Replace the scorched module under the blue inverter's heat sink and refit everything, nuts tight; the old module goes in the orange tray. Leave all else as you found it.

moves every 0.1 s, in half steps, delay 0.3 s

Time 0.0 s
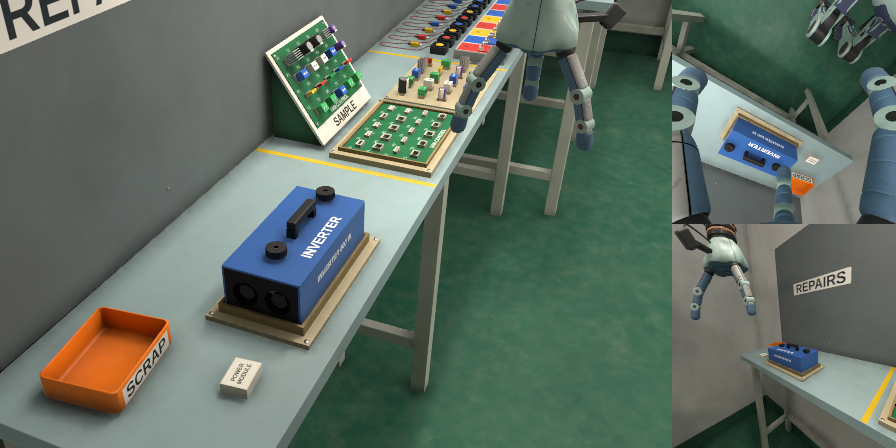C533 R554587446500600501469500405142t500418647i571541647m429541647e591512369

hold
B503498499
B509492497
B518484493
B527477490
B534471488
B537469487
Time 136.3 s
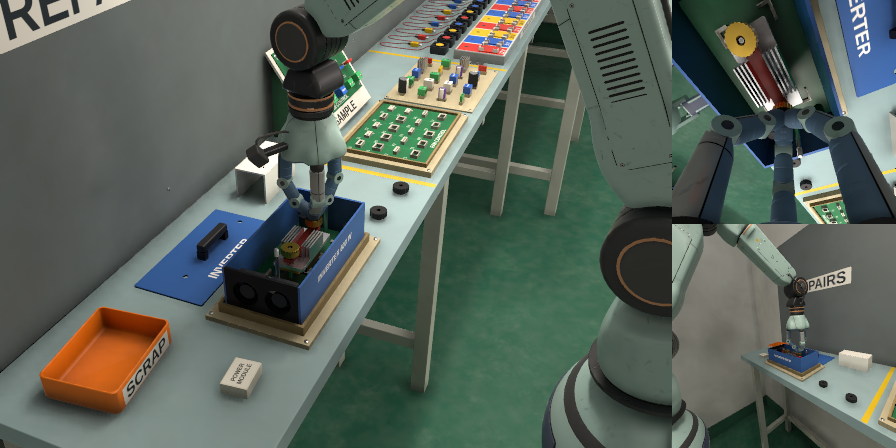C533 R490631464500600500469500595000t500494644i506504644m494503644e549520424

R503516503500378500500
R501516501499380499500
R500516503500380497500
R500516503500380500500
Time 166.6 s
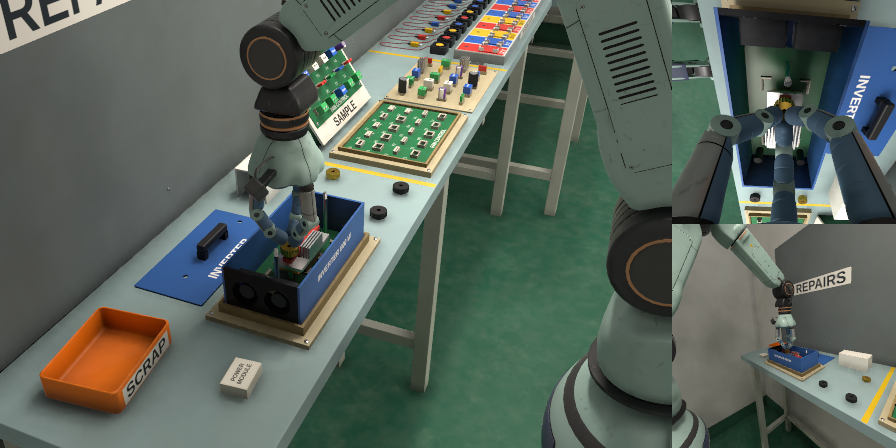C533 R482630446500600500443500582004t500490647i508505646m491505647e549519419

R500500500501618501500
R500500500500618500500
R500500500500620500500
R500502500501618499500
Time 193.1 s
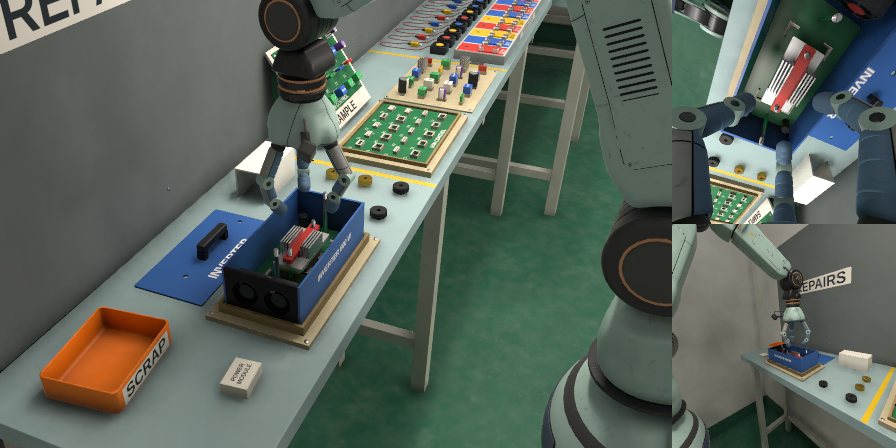C533 R487624457500600501409500541061t500462647i533519646m467519647e552518420

hold
R500516500
R499532501
R499536501
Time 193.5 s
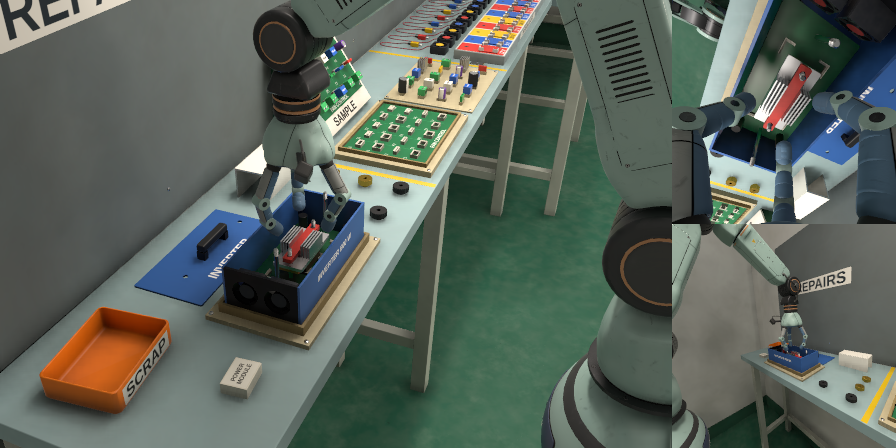C533 R486628455500600500408500539061t500462647i533519646m467519647e550519421

R500530500
R500516500
hold
hold
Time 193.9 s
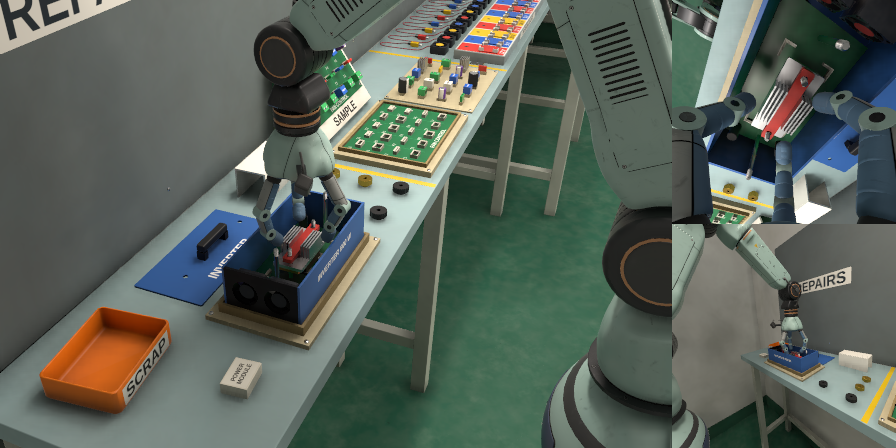C533 R486634455500600500408500539061t500462647i533519646m467519647e548521422

Rt500506500i495497500m506497499
Rt500512500i490494500m511494499
Rt500512500i490494500m511494500
Rt500503500i499499500m502499500
Rt500501498i495498497m504498497
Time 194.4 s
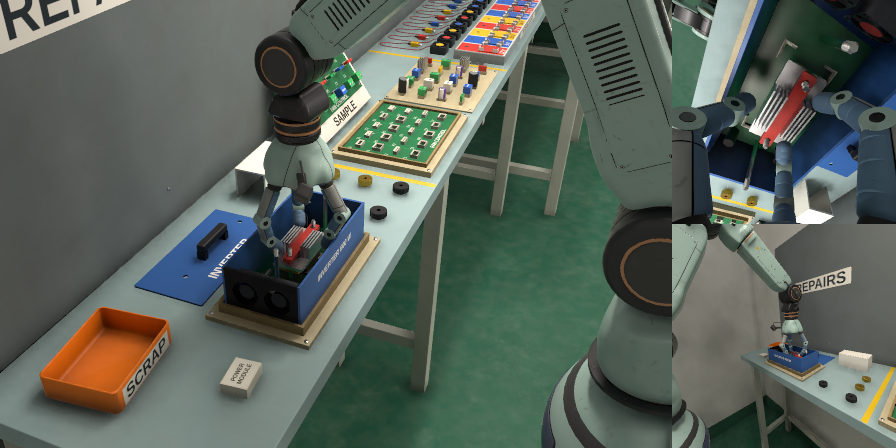C533 R486636455500600500408500539059t500463647i533519646m468519647e547521423

R500502500t500505496i489494495m510494495
Rt500509496i486492494m514493494
Rm513494495
Ri487494496
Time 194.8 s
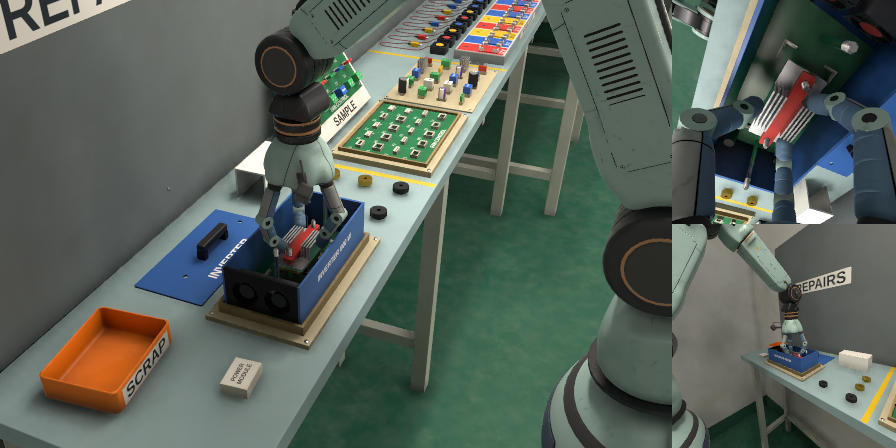C533 R486636455500600500408500539048t500470647i529517647m472516647e547521423

hold
hold
R500488500t500507498
R500476500
R500470500
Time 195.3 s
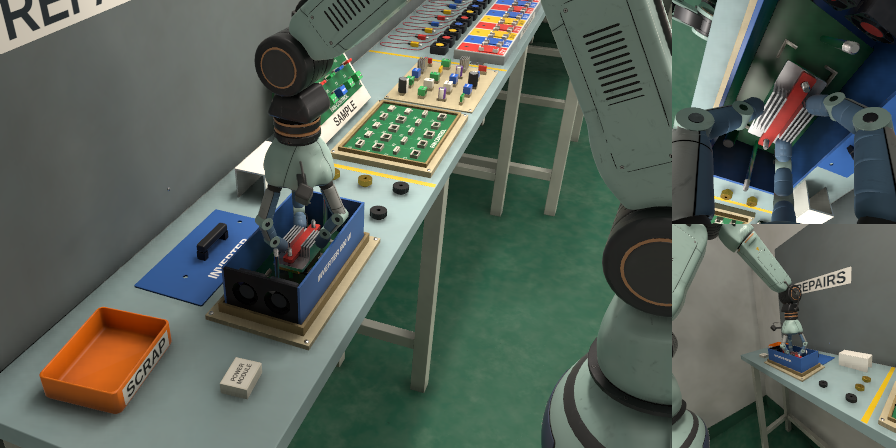C533 R486636455500600500408500539045t500471645i528515646m473515646e547521423

R500468500
R500466500
R500462503
R501450514
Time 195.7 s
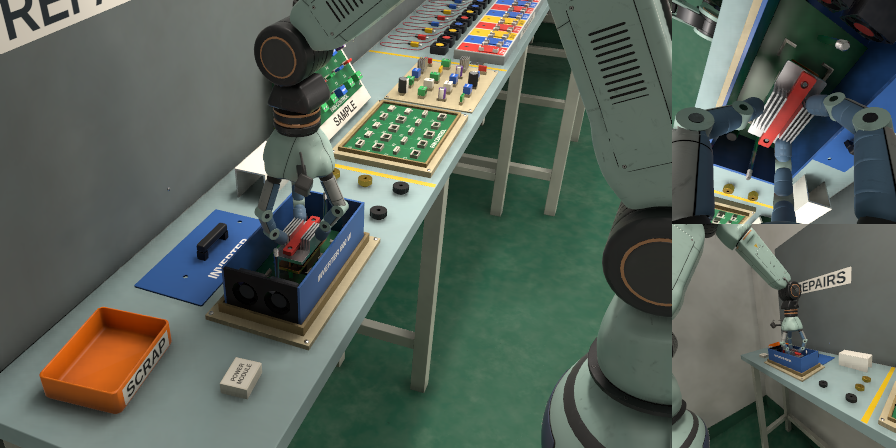C533 R486632455500600500408500539046t500471646i528515646m473515646e549520422

R504446531
R507466563
R509488592
R511500604
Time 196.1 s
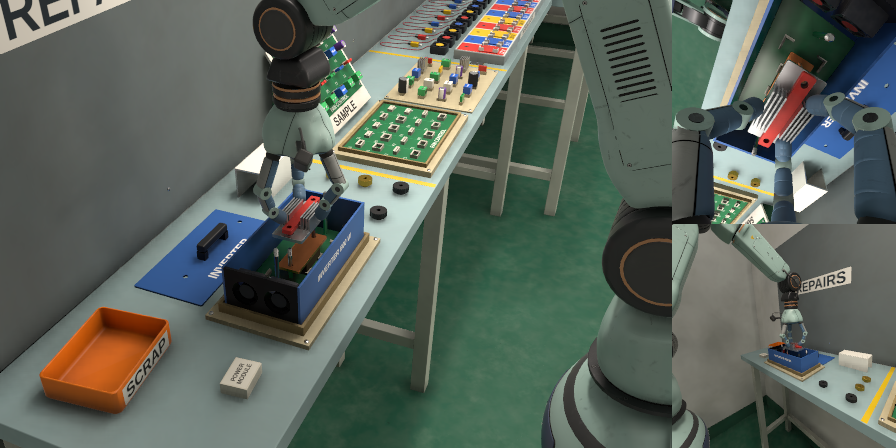C533 R486623456500600500408500539046t500471646i528515646m473515646e552518420

R512500606
R512500603
R512504603
R512522594i487495496m513495496
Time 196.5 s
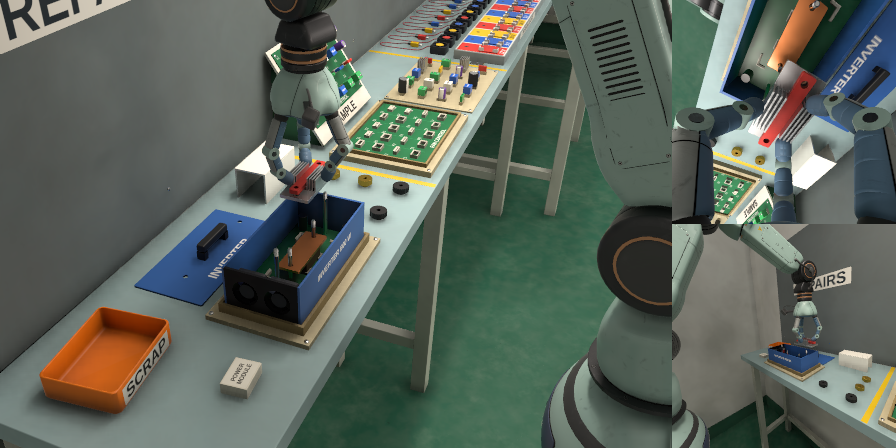C533 R488619474500600499408500539046t500471646i528515646m473515646e550521426

R510546579
R505574548
R502592518
R500586500
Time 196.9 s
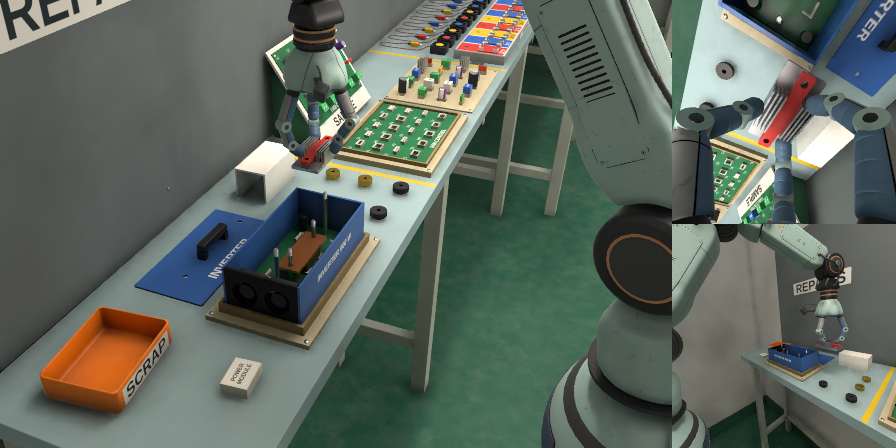C533 R491621496500600499408501539046t500471646i528515646m473515646e545527437

R500568497
R501546499
R501532499t500505498i490496497m510497497
R501516499t500502499i497499499m504499499
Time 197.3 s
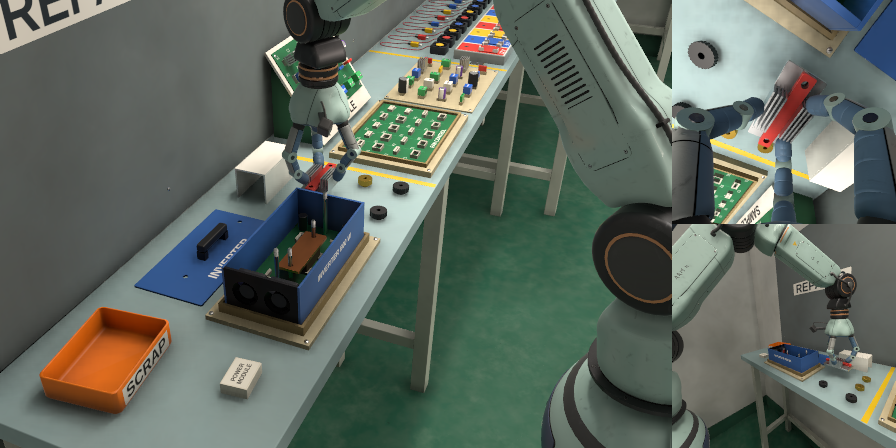C533 R491638503500600499408501539046t500471646i528516646m473515646e540534445

R500504500t500499500i501501500m499500500
Rt500497500i503502500m497501500
Rt500495500i504502500m496502500
hold
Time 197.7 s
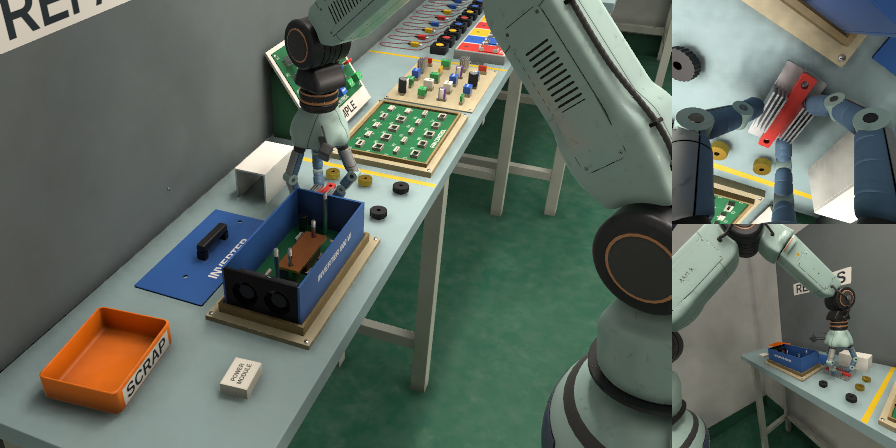C533 R492646502500600500408500539046t500471645i528516646m473515646e538536447

Rt500496500i501501500
Rm498502500
Rt500497501
R500496500i500501501
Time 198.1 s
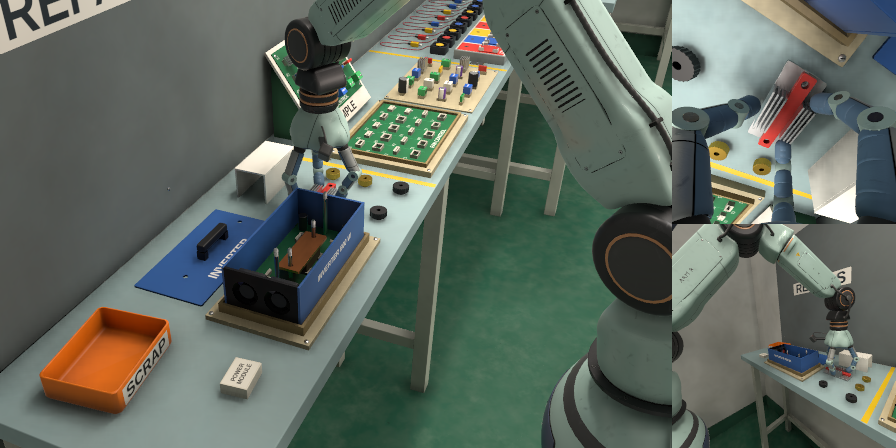C533 R492646502500600500408500539055t500466646i532518646m469517646e538536447

R500494500m499501501
hold
hold
hold
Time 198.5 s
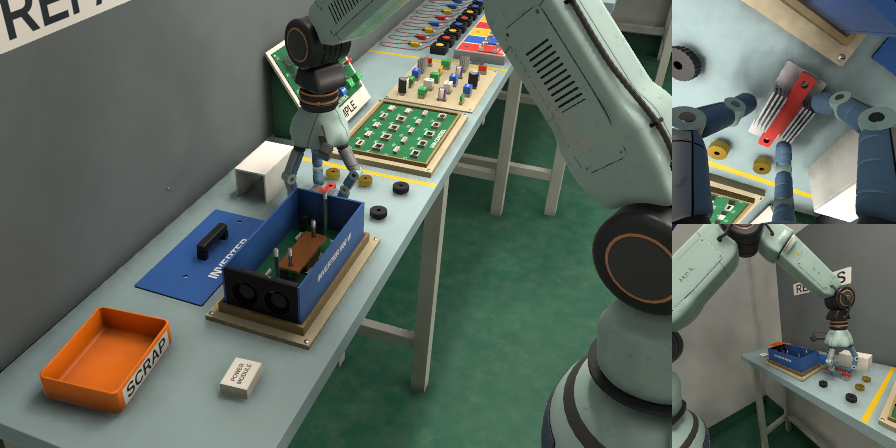C533 R492645502500600500408500539059t500462646i532519646m467518646e538536447

R500480500
R500458500
R499430499
R498412493t500504500i497498500m504498500
R494418465i495497499m505497499
